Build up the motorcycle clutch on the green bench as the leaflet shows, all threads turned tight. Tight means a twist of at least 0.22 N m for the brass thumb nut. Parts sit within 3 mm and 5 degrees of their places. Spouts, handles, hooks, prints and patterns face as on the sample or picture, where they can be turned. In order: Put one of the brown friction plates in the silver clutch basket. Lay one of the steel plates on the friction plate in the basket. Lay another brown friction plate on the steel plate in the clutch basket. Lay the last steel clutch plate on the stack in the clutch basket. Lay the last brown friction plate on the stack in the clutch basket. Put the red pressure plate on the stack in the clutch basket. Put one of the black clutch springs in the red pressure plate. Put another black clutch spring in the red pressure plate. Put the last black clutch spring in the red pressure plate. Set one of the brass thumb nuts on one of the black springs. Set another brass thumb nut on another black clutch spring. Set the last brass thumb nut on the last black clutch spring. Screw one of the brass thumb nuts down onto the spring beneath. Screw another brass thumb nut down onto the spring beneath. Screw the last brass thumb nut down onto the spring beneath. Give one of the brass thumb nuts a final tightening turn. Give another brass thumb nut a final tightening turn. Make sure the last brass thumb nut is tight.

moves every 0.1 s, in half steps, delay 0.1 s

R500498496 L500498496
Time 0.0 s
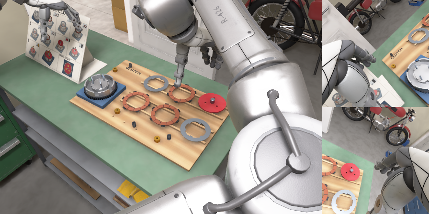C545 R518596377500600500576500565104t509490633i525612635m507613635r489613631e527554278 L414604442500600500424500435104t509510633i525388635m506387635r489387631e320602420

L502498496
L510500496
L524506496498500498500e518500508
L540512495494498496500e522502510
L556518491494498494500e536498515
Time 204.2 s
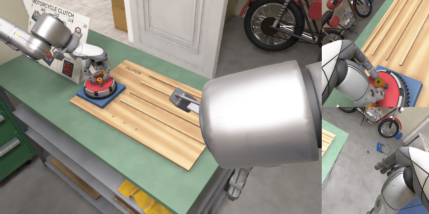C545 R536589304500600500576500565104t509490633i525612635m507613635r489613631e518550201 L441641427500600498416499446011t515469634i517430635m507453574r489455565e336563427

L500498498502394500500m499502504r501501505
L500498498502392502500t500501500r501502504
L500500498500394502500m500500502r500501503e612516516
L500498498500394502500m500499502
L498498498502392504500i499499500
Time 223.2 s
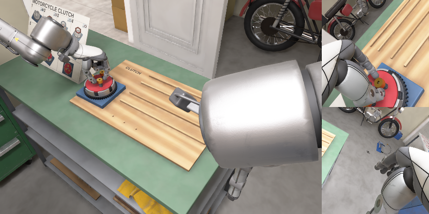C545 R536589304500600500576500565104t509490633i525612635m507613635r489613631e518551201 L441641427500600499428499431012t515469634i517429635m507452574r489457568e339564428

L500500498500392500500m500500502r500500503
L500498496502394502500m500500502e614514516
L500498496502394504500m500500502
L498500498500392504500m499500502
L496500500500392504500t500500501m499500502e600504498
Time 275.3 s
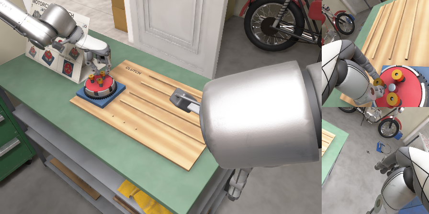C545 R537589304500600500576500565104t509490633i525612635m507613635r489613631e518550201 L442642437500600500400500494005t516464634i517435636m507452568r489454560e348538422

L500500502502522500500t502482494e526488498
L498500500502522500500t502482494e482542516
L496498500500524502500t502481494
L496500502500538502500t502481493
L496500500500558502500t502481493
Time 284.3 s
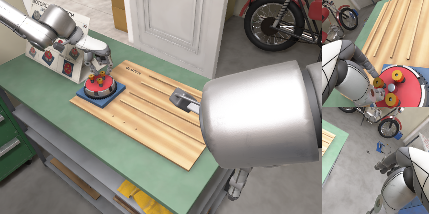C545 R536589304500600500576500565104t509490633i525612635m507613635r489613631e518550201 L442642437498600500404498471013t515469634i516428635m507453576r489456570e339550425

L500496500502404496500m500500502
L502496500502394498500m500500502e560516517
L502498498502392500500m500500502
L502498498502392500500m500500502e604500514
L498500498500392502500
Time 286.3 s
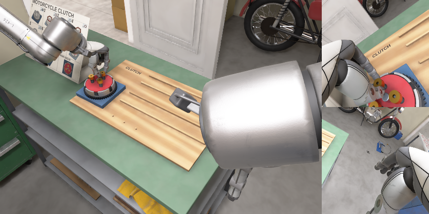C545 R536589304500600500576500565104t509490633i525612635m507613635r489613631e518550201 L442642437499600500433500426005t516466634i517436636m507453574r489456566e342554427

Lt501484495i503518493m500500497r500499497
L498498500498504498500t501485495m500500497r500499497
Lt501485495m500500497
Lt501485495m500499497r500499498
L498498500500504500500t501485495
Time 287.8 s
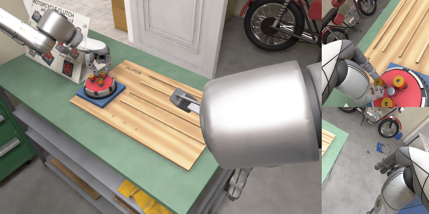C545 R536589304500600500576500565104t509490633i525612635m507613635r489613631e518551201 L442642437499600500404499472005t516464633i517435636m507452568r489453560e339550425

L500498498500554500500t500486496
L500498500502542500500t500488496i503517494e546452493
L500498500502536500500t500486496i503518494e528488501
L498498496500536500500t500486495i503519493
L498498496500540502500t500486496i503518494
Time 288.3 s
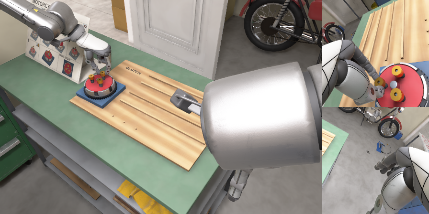C545 R537589304500600500576500565104t509490633i525612635m507613635r489613631e518551201 L442642438501600500401501512005t516464634i517435636m507452568r489453560e346543424

L498500496500556502500t500486496
L498498496500574502500t500486496
L498498496498570500500t500486496i504520493
L500498496498542500500t500487496
Lt500486496i504519493
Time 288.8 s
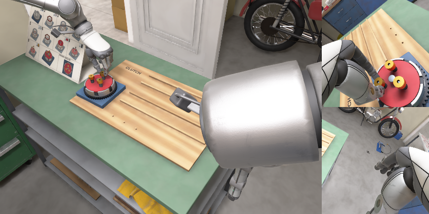C545 R537589304500600500576500565104t509490633i525612635m507613635r489613631e518551201 L443642437501600500419501559005t516465634i517435636m507452568r489453560e349555428

Lt500486495i503518493
Lt500485495
L494498496500506502500t500485495
L494498496500520502500t500485495e522506504
L496498494500526502500t500486495
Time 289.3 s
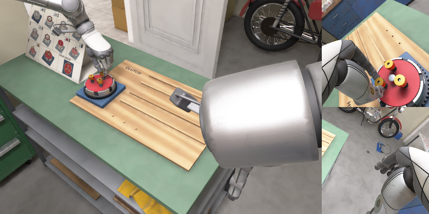C545 R537589304500600500576500565104t509490633i525612635m507613635r489613631e518551201 L443642437501600500423500564005t516464634i517435636m507452568r489453560e350556428

Lt500486495
L496498494500506500500t500486496
Lt500485496
L494498496t500485496
Lt500491498i502511497
L496500496500504502500t500499499i500502499
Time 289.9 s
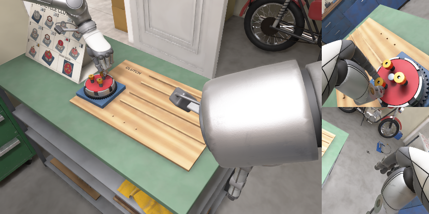C545 R537589304500600500576500565104t509490633i525612635m507613635r489613631e518551201 L443642437501600500428501569005t516465634i517436636m507452568r489453560e352557429

Lt500501500i500499500
L496502496500500502500
L496502496500496502500t500501500i500499500
hold
L498502500500484500500t500503499i500497499
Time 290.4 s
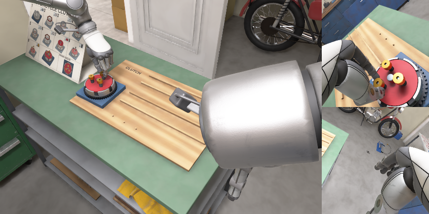C545 R536589304500600500576500565104t509490633i525612635m507613635r489613631e518551201 L442642437500600500428500569009t516467634i517433636m507452568r489453560e352557429

L498500500500452500500t500503499
L496498500502430500500e468460485
L496496500502432500500t500501500i500497500m500502503r500502504
L498496498502438498500t500499501m500501507r500503507
L500498500502444498500t500499501m500502508r500503507
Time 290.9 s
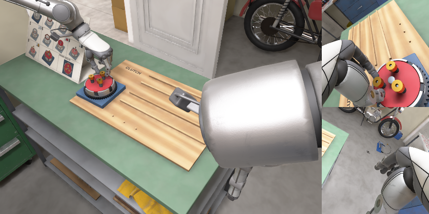C545 R536589304500600500576500565104t509490633i525612635m507613635r489613631e518551201 L442642437499600500404499528013t515470633i517430635m507453570r489454562e346547425

L500498498500452498500m500500504r500501506
L500498494500458498500i499500500m499500502r500501504e488498498
L498498494500462498500m499500502r500500503
L496500498500462498500e460556509
L496500500500450498500m500500502r500500501e466562509
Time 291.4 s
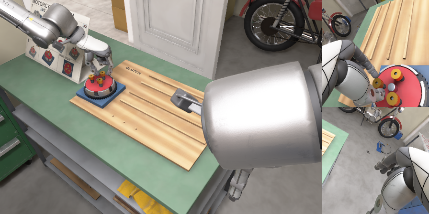C545 R537589304500600500576500565104t509490633i525612635m507613635r489613631e518550201 L442642437499600500401499487012t515469634i516428635m507454576r489456570e341549425

L498498500500428500500m500500503
L500496500502432498500t500497500i500502500m500499503
L502496498502462498500t500496500i500504500
L500498498
L498500498500502500500t500499500i500504500
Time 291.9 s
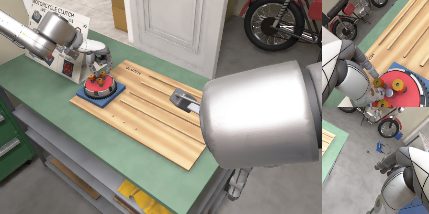C545 R537589304500600500576500565104t509490633i525612635m507613635r489613631e518551201 L442642437500600500417500444009t516467634i516430635m507453580r489457571e339556426

L498500498500506500500t500501500i501504500
L498498500500506500500i501504500
L498498500500510500500i501504500
L498498498500520500500t501491498i501508498
L498498498500522498500t503474491i504524490m500500497r500500497
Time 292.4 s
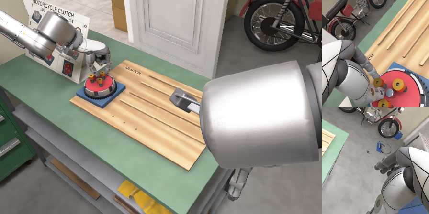C545 R537589304500600500576500565104t509490633i525612635m507613635r489613631e518551201 L442642437500600500413500450008t516468634i517434636m507453580r489457571e338556426

Lt505460481i507537479
L500498498t506458478i508540475m500500496r500500497
Lt505458478i507541475m500500497r500500497
Lt505458478i508540476m500500497r500500497
L500496496500502500500t502477492i504522491m500500499r500500499
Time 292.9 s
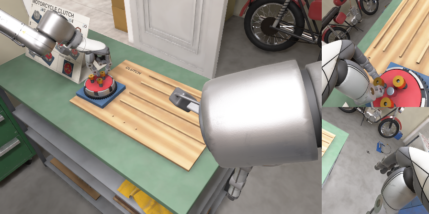C545 R536589304500600500576500565104t509490633i525612635m507613635r489613631e518551201 L442642437500600500410500457004t516464634i517436635m507453576r489457567e337556426

L500498498500504500500t500501500i501500500m500500502r500500502
Lm500500502
L500498496500498500500i499500500
L500498498500496500500t500500499i499500500
L500498498500494500500
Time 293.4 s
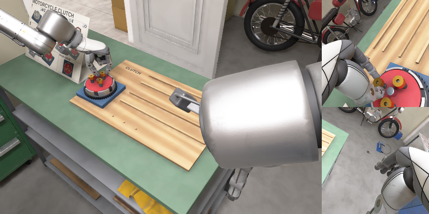C545 R536589304500600500576500565104t509490633i525612635m507613635r489613631e518551201 L442642437500600500410500457007t516467634i518434636m507453577r489457568e337555426

L500498498500504500500t500502499i500498499
L500498498500520500500t500502500
L500498500500522500500t501486497i502515495m500500502r500500502
L498498500t503469489i505531487m500500499r500499499
Lt506457480i508541478m500500497r500500497
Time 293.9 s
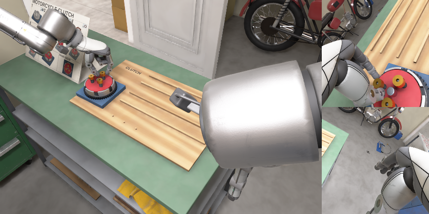C545 R537589304500600500576500565104t509490633i525612635m507613635r489613631e518551201 L442642437500600500406500466006t516466633i518436634m507453577r489457569e338554425

L498498498t505459479
L498498496500504500500t504463483i507535481m500500497r500500497
L500498496500506500500t505460479i508539477m500500497r500499497
L500498496500510500500t505461480m500500497r500499497
L500498496500520500500t504460479m500500497r500499497
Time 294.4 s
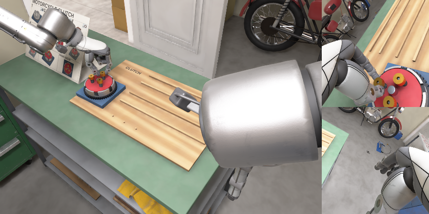C545 R536589304500600500576500565104t509490633i525612635m507613635r489613631e518551201 L442642437500600500405500469004t516464633i517436634m507453573r489456564e337554425

L500498496500522500500t504461480m500500497r500499497
Lt504461480m500500497
Lt504461480m500499498r500499499
Lt503466484i506534481m500499498r500499499
Lt503466484i507535481
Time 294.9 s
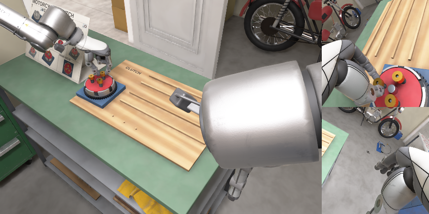C545 R537589304500600500576500565104t509490633i525612635m507613635r489613631e518551201 L442642437500600500402500480005t516465633i517436634m507452568r489454560e338552425

Lt504465483i507536480
Lt504464483
Lt504463482i508537479
Lt504462481
Lt504462481i508538478
L500498498t504461480i508539477
Lt504461480
L500498498500504500500t504461480
L500500498500520500500t504461480
L500498498500534500500t504461480
L500498498500526500500t504461480
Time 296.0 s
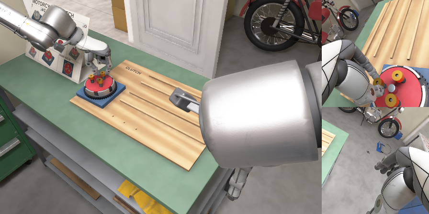C545 R536589304500600500576500565104t509490633i525612635m507613635r489613631e518551201 L442642437500600500401500490004t516464633i517436634m507452567r489454560e341549425

Lt504461480
Lt504461480
L500498498500502500500t504461480
Lt504461480i509540476
Lt503461480
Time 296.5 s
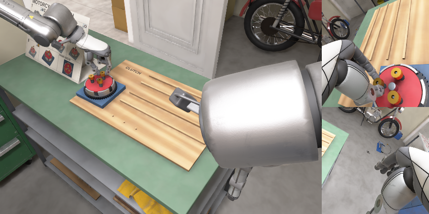C545 R536589304500600500576500565104t509490633i525612635m507613635r489613631e518551201 L442642437500600500400500498004t516464633i517436634m507452567r489454560e342548425

L500498498502504500500t503461480
L500498500502522502500t503461480e516494502
L500498498500536502500t503461480
L500498496500528500500t503462480
Lt503461480
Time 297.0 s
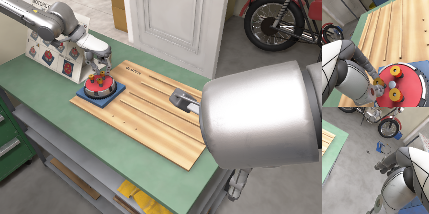C545 R537589304500600500576500565104t509490633i525612635m507613635r489613631e519551201 L442642437500600500401500513004t516464633i517436634m507452567r489454560e344548425

L500498498500504500500t503461480
Lt503462480
Lt503462480
L500498498500504500500t503462480
L500498500500522500500t503462480
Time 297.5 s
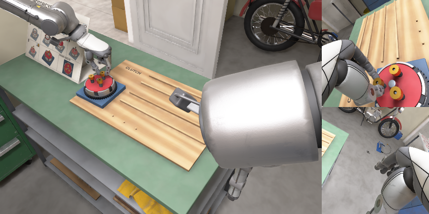C545 R536589304500600500576500565104t509490633i525612635m507613635r489613631e518551201 L442642437500600500401500516004t516464633i517436634m507452567r489454560e344548425

L500498498500536500500t503462480
L500498498500528500500t503462481
Lt502462481
Lt502462481
Lt502462481
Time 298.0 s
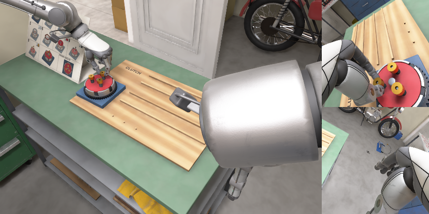C545 R536589304500600500576500565104t509490633i525612635m507613635r489613631e518551201 L442642437500600500406500533004t516464633i517436635m507452567r489454560e344552426

L500498498500506500500t502462481
L500498498500524500500t502462481
L500498498500538502500t502462481
L500498498500528500500t502462481
L500498498500512500500t502462481
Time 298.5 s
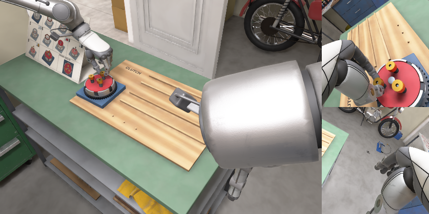C545 R536589304500600500576500565104t509490633i525612635m507613635r489613631e518551201 L442642437500600500412500548004t516464633i517436634m507452567r489454560e346555428

Lt502462481
Lt502462481
L500498498500506500500t502462481
L500498498500522500500t502462481
L500498496500536500500t502462481i509541475
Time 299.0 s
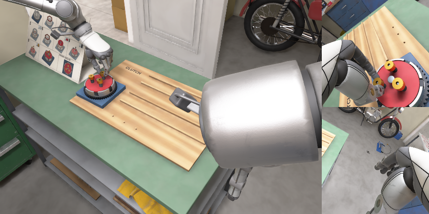C545 R536589304500600500576500565104t509490633i525612635m507613635r489613631e518551201 L442642437500600500415500552004t516464633i517436635m507452567r489454560e347556428

L500498496500530500500t502462481
Lt501462481
Lt501462481
Lt501462481
L500498498500506502500t501462481
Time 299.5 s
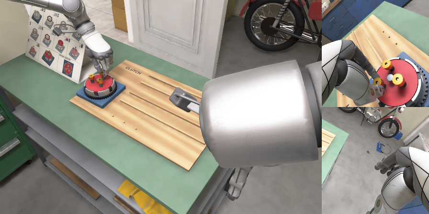C545 R536589304500600500576500565104t509490633i525612635m507613635r489613631e518550201 L442642437501600500424500565004t516464633i517436635m507452567r489454560e349558429

L500498498500522502500t501462481
L500498496500538500500t501462481e538512507
L500498496500530500500t501462481
Lt501462481
Lt501462481
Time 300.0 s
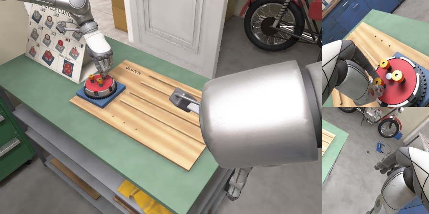C545 R537589304500600500576500565104t509490633i525612635m507613635r489613631e518551201 L442642437500600500437500577004t516464633i517436635m507452567r489454560e354560430

Lt501462481
L500498498500506500500t501462481
L500498496500524500500t501462481
L500498496500538500500t501462481
L500498496500530502500t501462481
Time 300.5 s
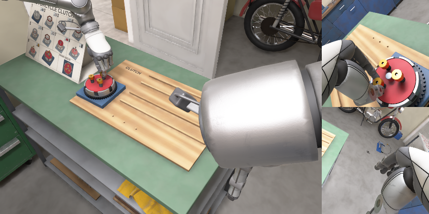C545 R536589304500600500576500565104t509490633i525612635m507613635r489613631e518551201 L443642437501600500445501583004t516464633i517436635m507452567r489454560e357562430

Lt500462481
Lt500463481
Lt500463481
Lt499471488i506533483
L496498496500504500500t499490497i502512496
